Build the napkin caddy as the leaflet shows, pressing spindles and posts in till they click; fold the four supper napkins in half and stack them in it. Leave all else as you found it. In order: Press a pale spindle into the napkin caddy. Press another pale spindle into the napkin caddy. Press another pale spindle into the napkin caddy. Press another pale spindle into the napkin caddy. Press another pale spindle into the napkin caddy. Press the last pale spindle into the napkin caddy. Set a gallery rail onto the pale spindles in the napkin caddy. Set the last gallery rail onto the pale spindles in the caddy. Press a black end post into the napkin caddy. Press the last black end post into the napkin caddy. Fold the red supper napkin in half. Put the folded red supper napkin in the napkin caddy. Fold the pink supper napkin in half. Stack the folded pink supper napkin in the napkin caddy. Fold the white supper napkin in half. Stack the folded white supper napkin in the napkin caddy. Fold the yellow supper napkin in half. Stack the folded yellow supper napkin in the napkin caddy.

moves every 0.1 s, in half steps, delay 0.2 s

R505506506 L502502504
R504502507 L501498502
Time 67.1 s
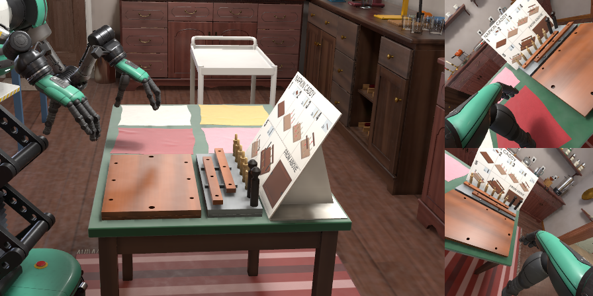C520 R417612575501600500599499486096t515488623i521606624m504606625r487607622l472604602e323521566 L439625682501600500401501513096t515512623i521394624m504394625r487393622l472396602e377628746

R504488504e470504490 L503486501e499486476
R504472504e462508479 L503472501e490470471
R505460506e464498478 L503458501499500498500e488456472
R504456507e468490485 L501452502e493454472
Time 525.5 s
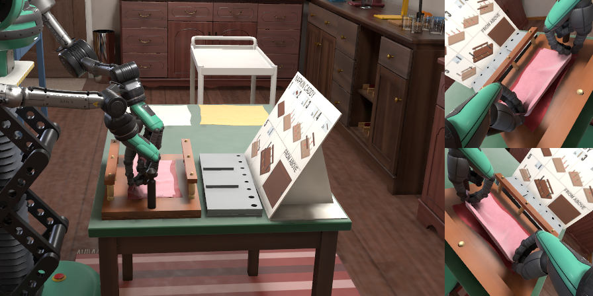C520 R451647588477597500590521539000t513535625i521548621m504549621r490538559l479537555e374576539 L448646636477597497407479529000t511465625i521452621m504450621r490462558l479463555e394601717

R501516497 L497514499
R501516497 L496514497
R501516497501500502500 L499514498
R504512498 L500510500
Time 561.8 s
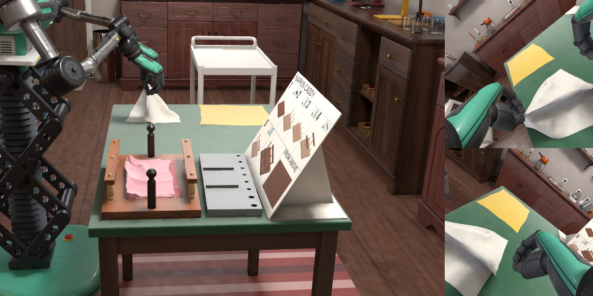C520 R443631748498600505599502511000t513537625i521546620m504548620r490538559l479537555e396603664 L435631797501600496400501493000t511464625i521453621m504451620r490462558l479463555e344578845

R515474503 L522474504
R515474503498498501500 L522474504500502500500
R517476503498498501500 L522474504
R520476503499496498500 L525476505500502500500
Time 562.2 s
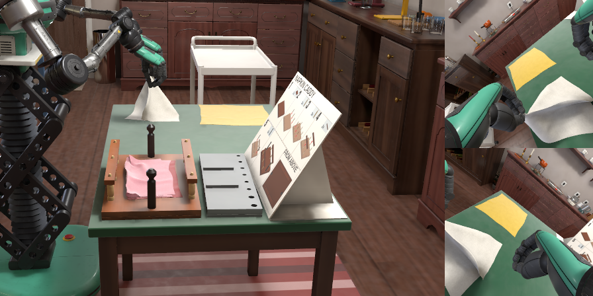C520 R445625748498600504599501512000t513537625i521546620m504548620r490538559l479537555e397602665 L438625797501600496400501494000t511464625i521453621m504451620r490462558l479463555e346577846

R520480503 L527478504
R522482504500498500500 L530482505
R527486504500496500500 L533486503500500500500
R531490504 L536488504502502499500
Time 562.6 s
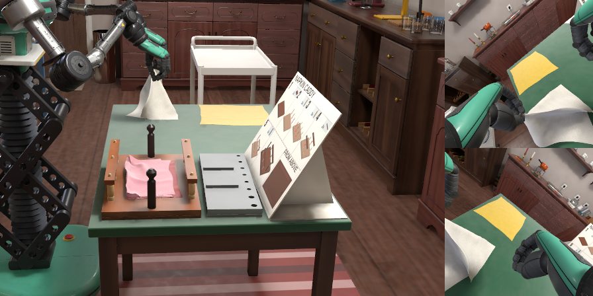C520 R449619748499600504599501514000t513537625i521546620m504548620r490538559l479537555e400600667 L442620797501600496400501496000t511464625i521453621m504451620r490462558l479463555e350577846

R533492503500496500500 L537490506
R534492505500496500500 L537492506500500500500
R534492505500496500500 L536492504
R534492505499496498500 L537492506500500500500
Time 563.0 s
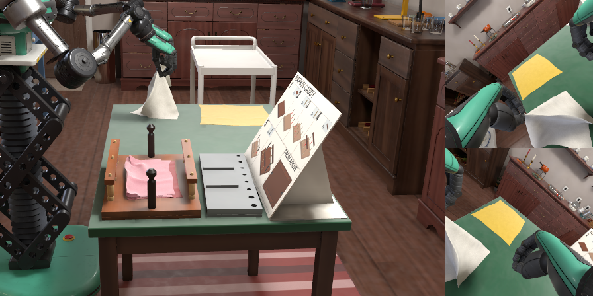C520 R455616749498600504599501517000t513537625i521546620m504548620r490538559l479537555e404598669 L449616798501600496400501498000t511464625i521453621m504451620r490462558l479463555e356580843

R532492506499496498500 L537492506500502500500
R530492505500496500500 L534492505
R529494503500496500500 L531494504
R524498503 L525496505
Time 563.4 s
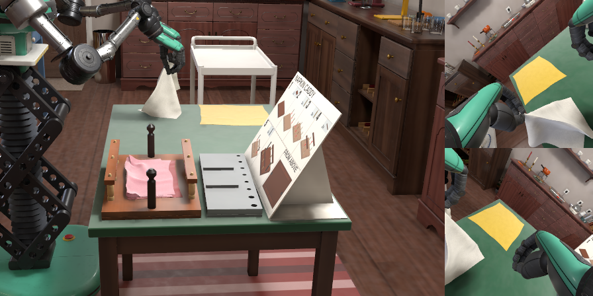C520 R462614750499600504598500520000t513537625i521546620m504548620r490538559l479537555e407595671 L456614799500600496400500499000t511464625i521453621m504451620r490462558l479463555e362581841

R518498504 L520498503
Re501500488
hold
L505504502500500500500
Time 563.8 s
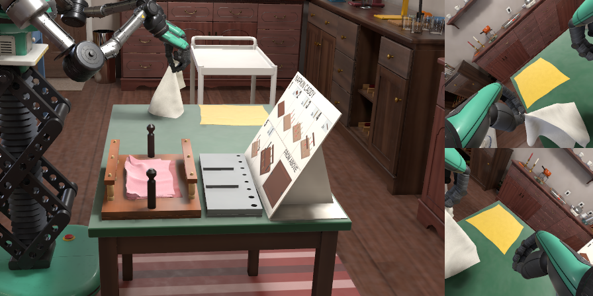C520 R465612750499600503598500521000t513537625i521546620m504548620r490538559l479537555e409594672 L459613799500600497400500499000t511464625i521453621m504451620r490462558l479463555e365582840

hold
hold
hold
R505502502
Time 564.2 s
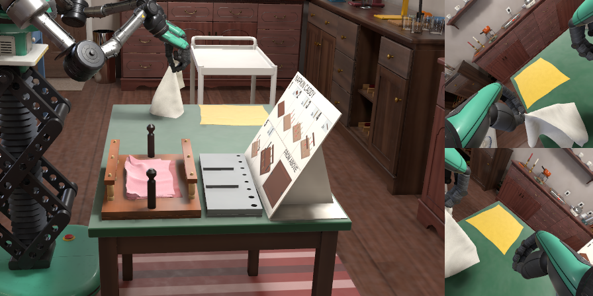C520 R465613750499600503598500521000t513537625i521546620m504548620r490538559l479537555e409593671 L459613799500600497400500499000t511464625i521453621m504451620r490462558l479463555e365582839

hold
hold
hold
hold
hold
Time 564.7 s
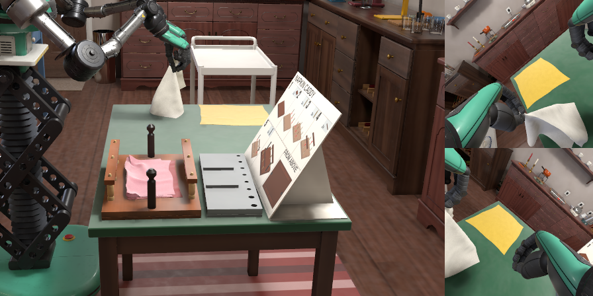C520 R465612750499600503598500521000t513537625i521546620m504548620r490538559l479537555e409593671 L459613799500600497400500499000t511464625i521453621m504451620r490462558l479463555e365582839

hold
B500498500
B500491500
B500481500
B500471500
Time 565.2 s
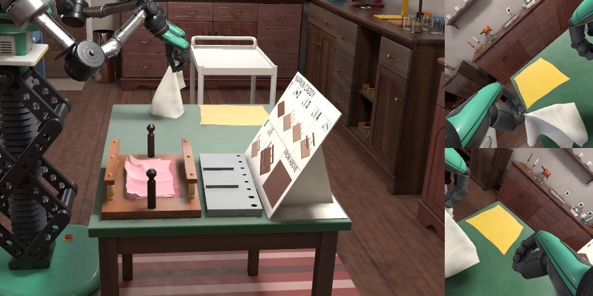C520 R465612750499600503598500521000t513537625i521546620m504548620r490538559l479537555e409593670 L459613799500600496400500499000t511464625i521453621m504451620r490462558l479463555e365582838

B500462500
B500455501
L505502497 B500449501
B500445500
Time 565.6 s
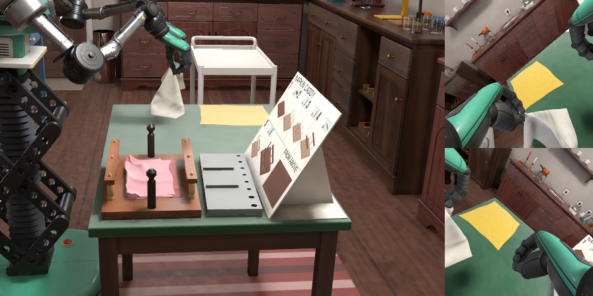C520 R466612739499600503598500521000t513537625i521546620m504548620r490538559l479537555e411593660 L461613788500600496400500499000t511464625i521453621m504451620r490462558l479463555e366582828

B500443500
B500442501
B500442501
B500445500
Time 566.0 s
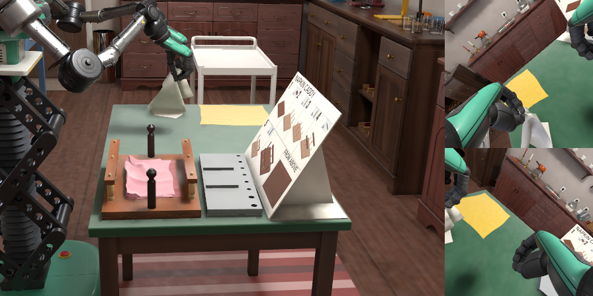C520 R469612712499600503598500521000t513537625i521546620m504548620r490538559l479537555e414593630 L464613761500600497400500499000t511464625i521453621m504451620r490462558l479463555e370582798

B500451500
B500458501
B500465501
B500474500
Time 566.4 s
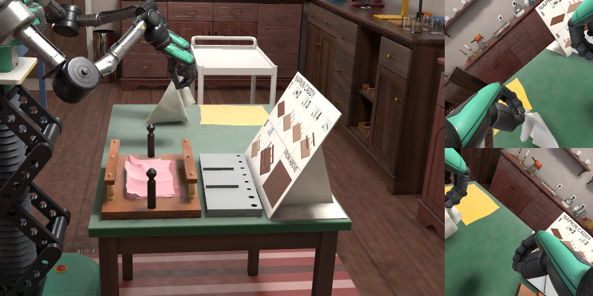C520 R472612692499600504598500521000t513537625i521546620m504548620r490538559l479537555e417593613 L466612740500600497400500499000t511464625i521453621m504451620r490462558l479463555e372582781

B500484500
hold
hold
R504504507 L503504505
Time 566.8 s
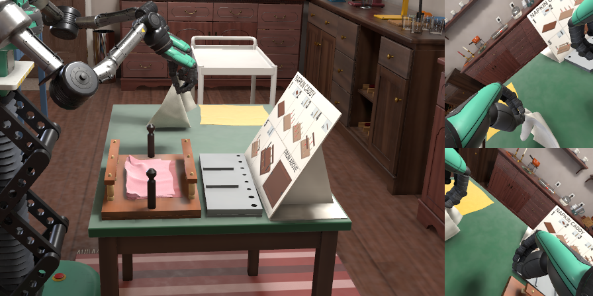C520 R473612680499600504598500521000t513537625i521546620m504548620r490538559l479537555e418593602 L467612729500600497400500499000t511464625i521453621m504451620r490462558l479463555e373582770

L504504500
hold
hold
hold
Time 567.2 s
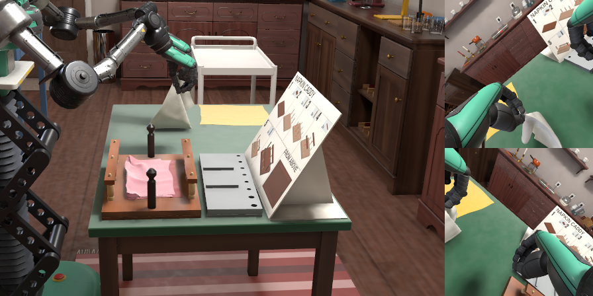C520 R473612681499600503598500522000t513537625i521546620m504548620r490538559l479537555e418593602 L467613730500600497400500499000t511464625i521453621m504451620r490462558l479463555e373582769

L504504504500500500500
hold
hold
hold
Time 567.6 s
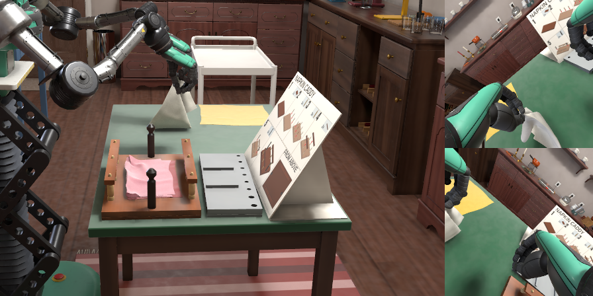C520 R473612680499600503598500521000t513537625i521546620m504548620r490538559l479537555e418593602 L467613729500600497400500499000t511464625i521453621m504451620r490462558l479463555e373582769

hold
hold
hold
hold
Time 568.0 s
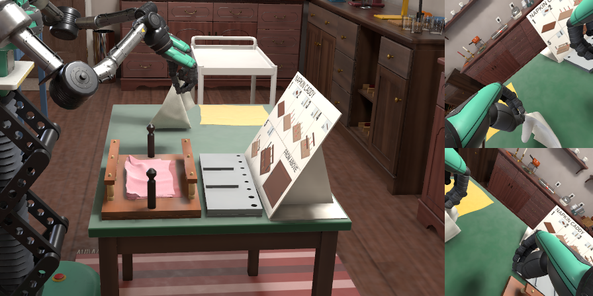C520 R473612680499600503598500521000t513537625i521546620m504548620r490538559l479537555e418593602 L467613729500600497400500499000t511464625i521453621m504451620r490462558l479463555e373582769

hold
hold
hold
Rt501496499i500507503m500509505
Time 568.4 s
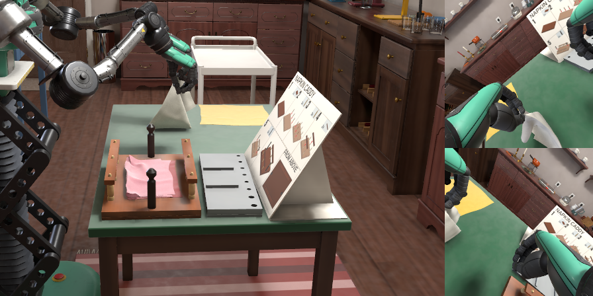C520 R473612681499600503598500521000t513537625i521546620m504548620r490538559l479537555e418593602 L467613729500600497400500499000t511464625i521453621m504451620r490462558l479463555e373582769

Rt499485499i500511503m500510503
Ri500510503m500509502
Ri500510502m500509500
Ri500511502m500510501
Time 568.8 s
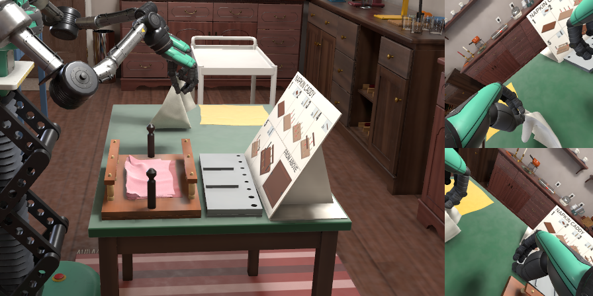C520 R473612681499600503598500521007t513532624i521552622m504555624r490538559l479537555e418593602 L467613729500600497400500499000t511464625i521453621m504451620r490462558l479463555e373582769

Ri500511501m500511501
Ri500511501m500510501
hold
Rm500503501
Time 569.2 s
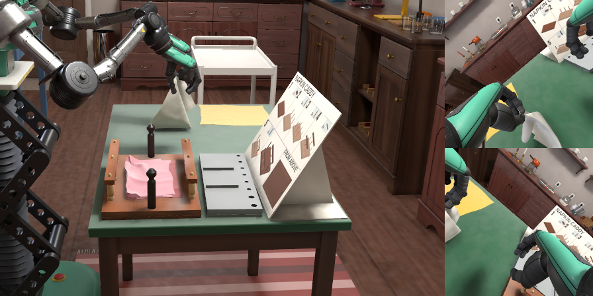C520 R473612681499600503598500521029t512522624i521566625m504567624r490538559l479537555e418593602 L467613729500600497400500499000t511464625i521453621m504451620r490462558l479463555e373582769

Ri500502500
hold
hold
R503504501503500501500 L505500502
R503504501505500502500 L505496502
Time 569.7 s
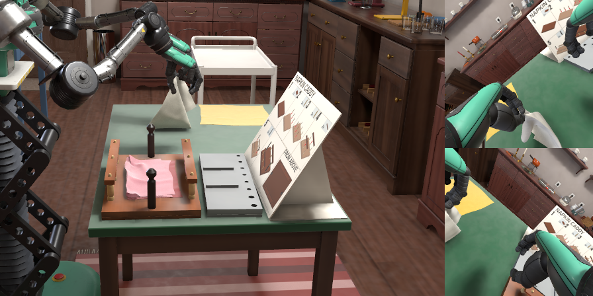C520 R473612681499600503598500521037t512522624i521574625m504574625r490538559l479537555e418593602 L467613729500600497400500499000t511464625i521453621m504451620r490462558l479463555e373582769

R502506499507500501500 L504492503
R502508499508500503500 L504490503
R502508499511500504500 L504488503
R504508498513500503500 L504488504
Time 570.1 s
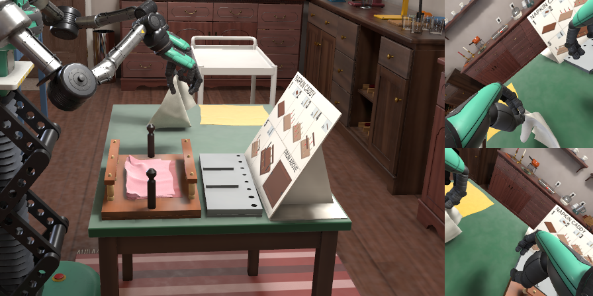C520 R473613680498600509598500521037t512522624i521574625m504574625r490538559l479537555e417595600 L467611729501600497400501499000t511464625i521453621m504451620r490462558l479463555e373581770

R504508498513500503500 L504486504500502500500
R502508499513500503500 L504486503
R502508499513500503500 L504486503
R502510499513500503500 L504486503498500501500
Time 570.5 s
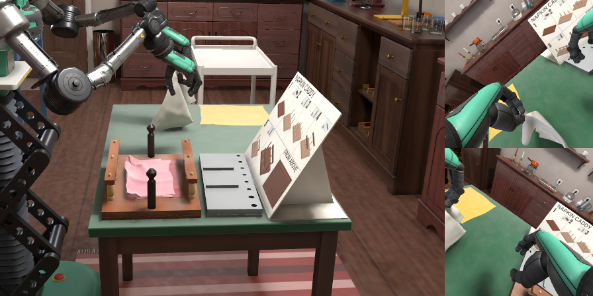C520 R473613680496598518598500521037t512522624i521574625m504574625r490538559l479537555e414597597 L467607730501600497400501500000t511464625i521453621m504451620r490462558l479463555e373580770

R504508498513500503500 L505486502
R503508496513500503500 L505486502
R502510499513500503500 L504486503
R504510498513500504500 L504486503
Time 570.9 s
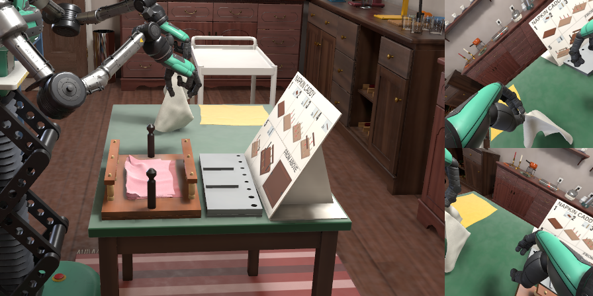C520 R472614680495596526598500521037t512522624i521574625m504574625r490538559l479537555e412598595 L466604730500600497400500500000t511464625i521453621m504451620r490462558l479463555e374579771

R504508498513500504500 L504486503
R502508499513500503500 L504486503500502500500
R502510499513502503500 L504486504
R502510499513502503500 L504484504
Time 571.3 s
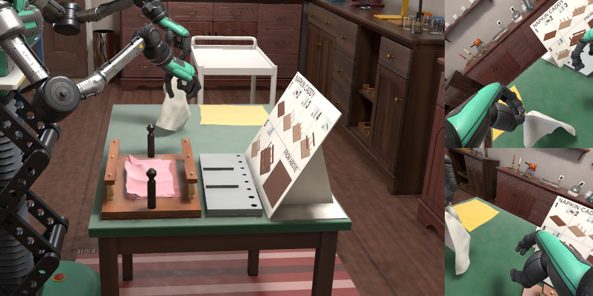C520 R472615679492593536598500521037t512522624i521574625m504574625r490538559l479537555e408600592 L466600730500600497400500501000t511464625i521453621m504451620r490462558l479463555e375578771

R504510498513500503500 L504484503
R503508496513500503500 L504484503498500501500
R501510497513500503500 L505486502
R502510499513500503500 L505486502
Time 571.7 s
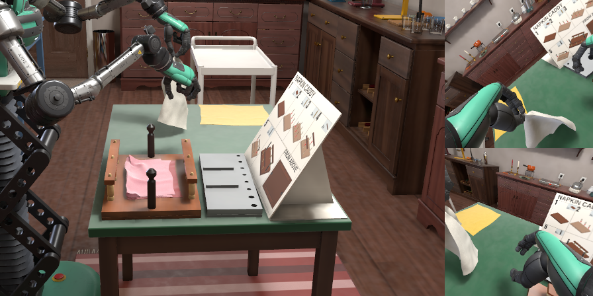C520 R472616679491589544598500520037t512522624i521574625m504574625r490538559l479537555e406602590 L466596730500600497400500501000t511464625i521453621m504451620r490462558l479463555e375577772

R504508498513500503500 L504486503
R504510498513500503500 L504484503
R502510499513500503500 L504486503500502500500
R503510496513500503500 L504486503
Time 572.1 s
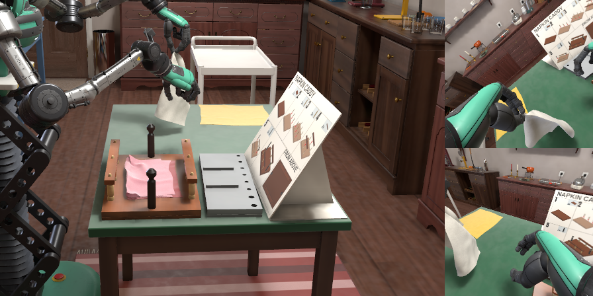C520 R471617679490585552598500520037t512522624i521574625m504574625r490538559l479537555e403603588 L465593731500600496400500501000t511464625i521453621m504451620r490462558l479463555e376576772

R503510496513500503500 L504486503
R502510499513500504500 L505484502
R502510499513500503500 L505486502
R504508498510500502500 L505490502
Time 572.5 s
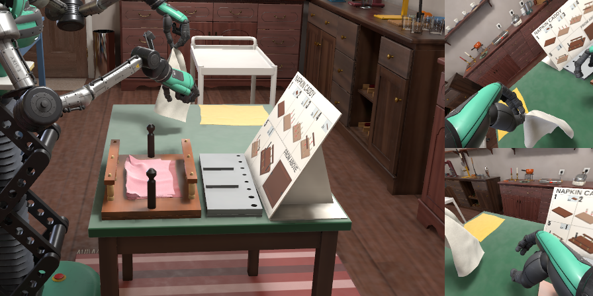C520 R471618679488579560598500520037t512522624i521574625m504574625r490538559l479537555e400604586 L465589731500600497400500503000t511464625i521453621m504451620r490462558l479463555e377575773

R504508500505500502500 L505494502
R503508501504500503500 L505496502
R503506501503500501500
L505500502
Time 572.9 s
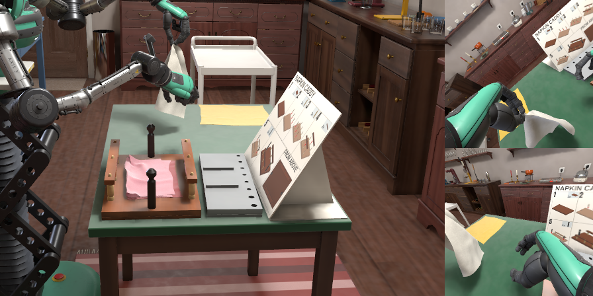C520 R470619679487574565598500520037t512522624i521574625m504574625r490538559l479537555e398605585 L465587731500600497400500502000t511464625i521453621m504451620r490462558l479463555e378574773

hold
hold
hold
hold
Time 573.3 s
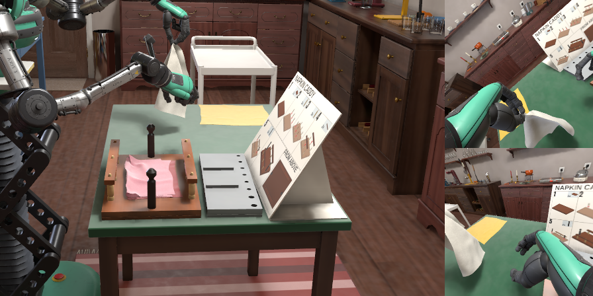C520 R470619678487574566598500520037t512522624i521574625m504574625r490538559l479537555e397605585 L465586731500600497400500503000t511464625i521453621m504451620r490462558l479463555e378574773

hold
hold
hold
R504506500 L507502501
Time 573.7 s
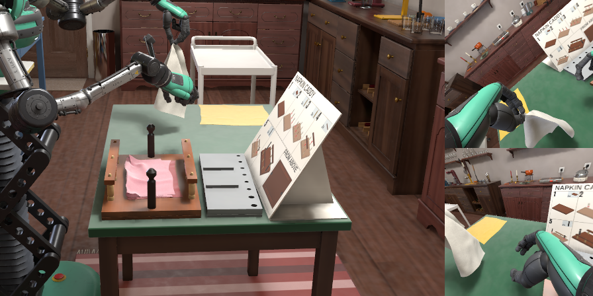C520 R470619678487574566598500520037t512522624i521574625m504574625r490538559l479537555e398605585 L465586731500600497400500503000t511464625i521453621m504451620r490462558l479463555e378574773

hold
L507502501
hold
hold
hold
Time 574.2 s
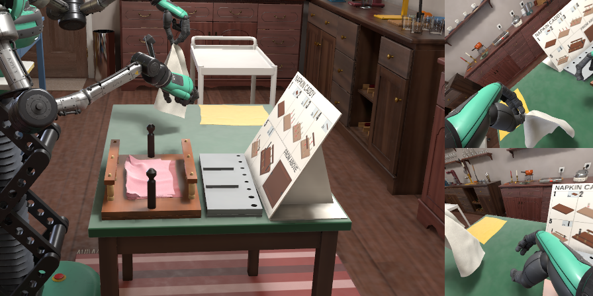C520 R470619678487574566598500520037t512522624i521574625m504574625r490538559l479537555e397605585 L465587731500600497400500503000t511464625i521453621m504451620r490462558l479463555e378574773

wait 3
R504504500
Rt499492500i500506500m500507500
Rt498488500i500512500m500511500
Rm500510500
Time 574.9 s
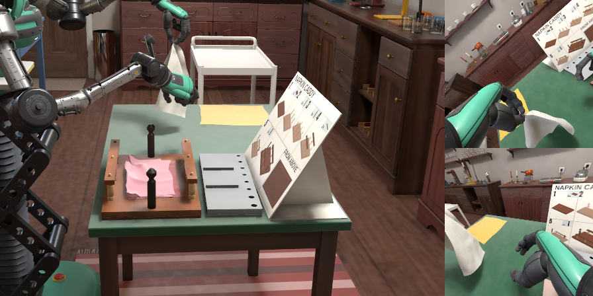C520 R470619678487574566598500520037t512521624i521574625m504574625r490538559l479537555e397605584 L465586731500600497400500503000t511464625i521453621m504451620r490462558l479463555e378574773

hold
hold
hold
hold
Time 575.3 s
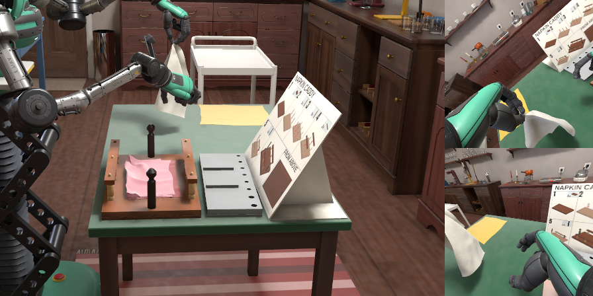C520 R470619678487574566598500520060t510510624i521586625m504585626r490538559l479537555e397605584 L465586731500600497400500503000t511464625i521453621m504451620r490462558l479463555e378574773

hold
hold
hold
hold
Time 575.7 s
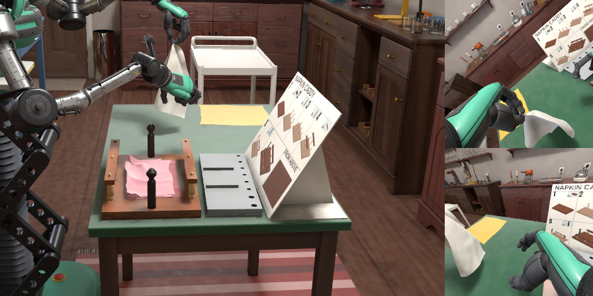C520 R470619678487574566598500520060t510510624i521586625m504585626r490538559l479537555e397605584 L465586731500600497400500503000t511464625i521453621m504451620r490462558l479463555e378574773

R502506504502502499500
R497508508503504501500
R494510514504508500500
R490512521506512499500
R488510524509512500500
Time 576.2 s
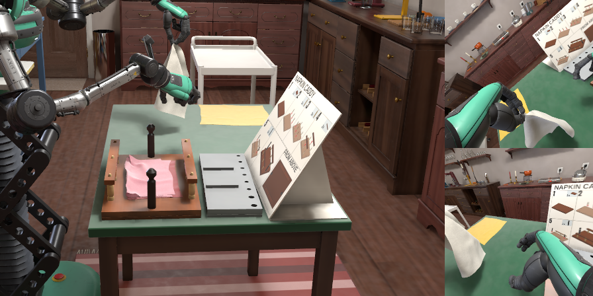C520 R470619679488573567598499518060t510510624i521586625m504585626r490538559l479537555e396605585 L465586731500600497400500503000t511464625i521453621m504451620r490462558l479463555e378574773

R486510525509514500500
R487512527509514500500
R487512527509514500500
R487514527509514500500e439516517
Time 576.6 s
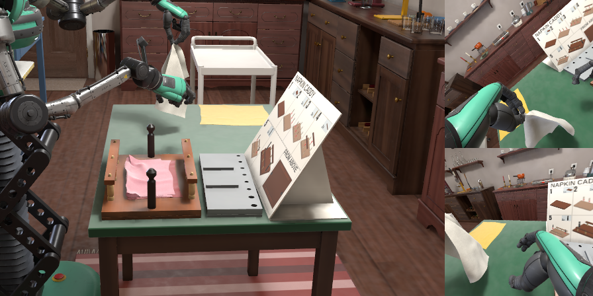C520 R466620684496569572600498507060t510510624i521586625m504585626r490538559l479537555e390609589 L465586731500600497400500503000t511464625i521453621m504451620r490462558l479463555e378574773

R486514525508516498500e445514510
R484514526508516498500e451510505
R485512528509514500500e454510506
R485512528509514500500e453508508
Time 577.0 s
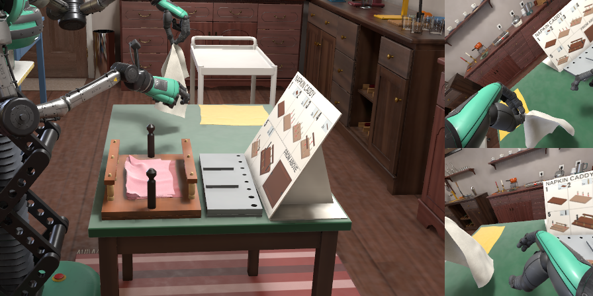C520 R463622690505564577600497496060t510510624i521586625m504585626r490538559l479537555e383611594 L465587731500600497400500503000t511464625i521453621m504451620r490462558l479463555e378574773

R485514528509514500500e451508509
R483514529511514499500e450506512
R485514528511514499500e451506514
R484514526509514500500e450506516
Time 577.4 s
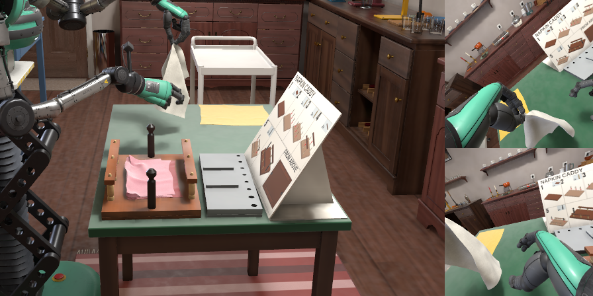C520 R459624696515557581599498483060t510510624i521586625m504585626r490538559l479537555e377613599 L465586731500600497400500503000t511464625i521453621m504451620r490462558l479463555e378574773

R485512528508514498500e451504518
R485512528508516498500e453502517
R485512528509514500500e454502519
R488512524509512500500e455502518
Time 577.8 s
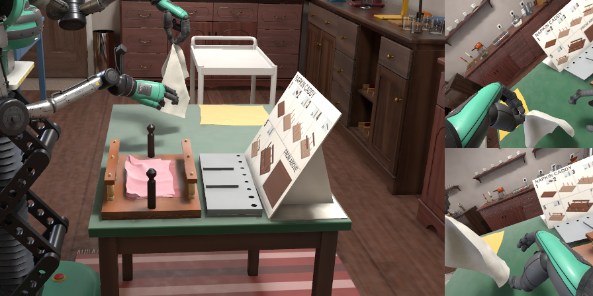C520 R456625701523552582597498474060t510510624i521586625m504585626r490538559l479537555e373613602 L465586731500600497400500503000t511464625i521453621m504451620r490462558l479463555e378574773

R490512521506512499500e458500515
R492508515504508500500e465498506
R496508511503504501500e472500498
Re477500494
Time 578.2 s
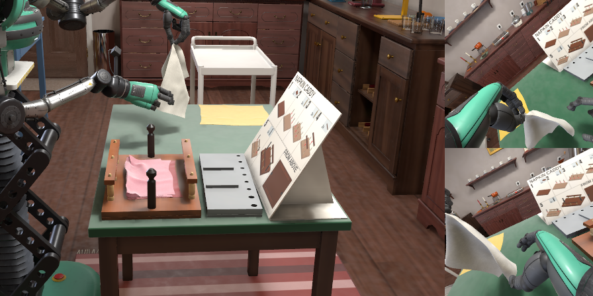C520 R453626706531547582593500464060t510510624i521586625m504585626r490538559l479537555e369613608 L465586731500600497400500503000t511464625i521453621m504451620r490462558l479463555e378574773

hold
R503504501500500500500
hold
hold
R503506505e486502489
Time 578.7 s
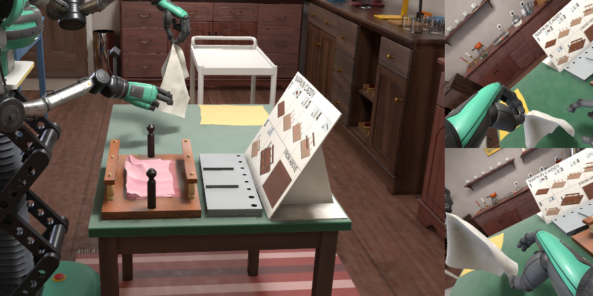C520 R453627707532547582593500464060t510510624i521586625m504585626r490538559l479537555e369613609 L465587731500600497400500503000t511464625i521453621m504451620r490462558l479463555e378574773

R505508509e492502488
R507512514e496500493
R509514518e496500497
R510514520e493500504
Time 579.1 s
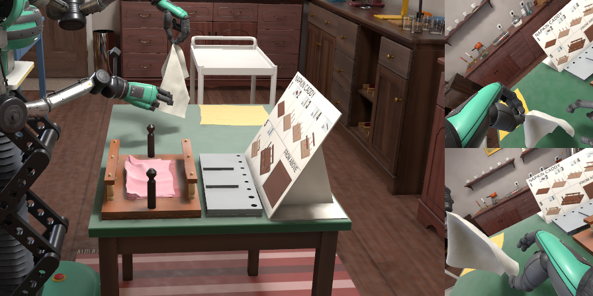C520 R453628708532547582593500463060t510510624i521586625m504585626r490538559l479537555e371613609 L465586731500600497400500503000t511464625i521453621m504451620r490462558l479463555e378574773

R511516521e489500510
R510516524e491500509
R510514524499500498500e498500505
R510514520e501500502
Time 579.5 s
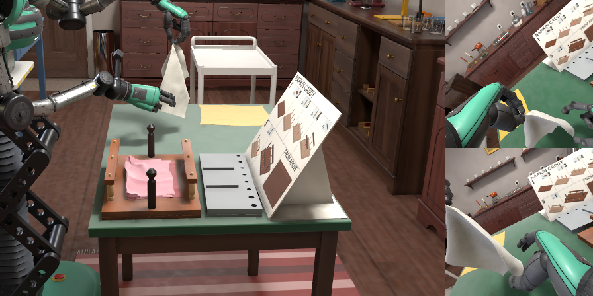C520 R455630713532547582593500464060t510510624i521586625m504585626r490538559l479537555e374613612 L465586731500600497400500503000t511464625i521453621m504451620r490462558l479463555e378574773

R509514518e499500498
R506512512498500501500e497500495
R506508508e497502490
R504506504e490504489
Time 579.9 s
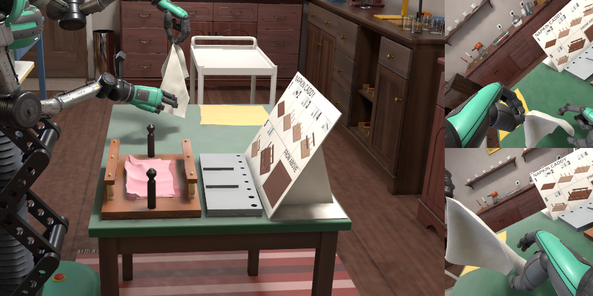C520 R456632716533547582593500463060t510510624i521586625m504585626r490538559l479537555e378612614 L465586731500600497400500503000t511464625i521453621m504451620r490462558l479463555e378574773

Re484504490
hold
hold
Rt502510500i500493500m500493500
Rt503521501i501490501m499491501
